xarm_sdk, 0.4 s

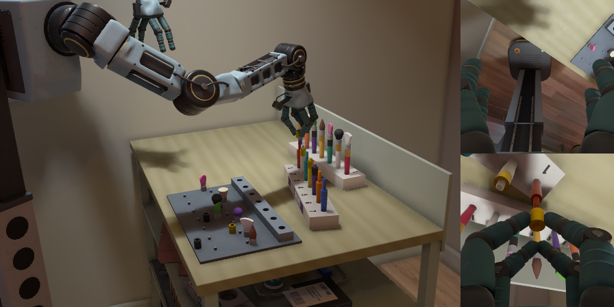R 589 -466 150, 24 -3 -97, 14 99 0, 11, tips 19 -13 130, 19 14 131, -19 6 131, -19 -5 131. L 406 -70 389, 0 0 -100, 0 -100 0, 112, tips 19 66 131, 19 -66 131, -19 -66 131, -19 66 131. Base. Camera -635 -1209 610, 72 60 -35, 62 -78 -5
right.set_servo_cartesian([588.6, -465.9, 150.0, 179.8, 13.8, 171.8])
right.set_gripper_position(80)
right.move_thumb(19.0, -13.1, 130.3)
right.move_index(18.6, 13.6, 130.7)
right.move_middle(-18.6, 6.2, 131.1)
right.move_ring(-18.6, -5.0, 131.3)
left.set_servo_cartesian([406.4, -69.7, 389.4, -179.9, 0.1, 0.0])
left.set_gripper_position(850)
left.move_thumb(18.6, 66.1, 131.0)
left.move_index(18.6, -66.1, 131.1)
left.move_middle(-18.6, -66.1, 131.0)
left.move_ring(-18.6, 66.1, 131.0)
base.move(0.0, 0.0, 0.0)

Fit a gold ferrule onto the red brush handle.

right.set_servo_cartesian([591.9, -466.6, 148.0, 180.3, 14.2, 171.4])
right.set_gripper_position(0)
right.move_thumb(19.0, -6.6, 127.8)
right.move_index(18.6, 3.1, 126.6)
right.move_middle(-18.6, -5.6, 125.4)
right.move_ring(-18.6, 8.2, 124.7)
left.set_servo_cartesian([405.8, -69.9, 389.6, -179.9, 0.2, 0.0])
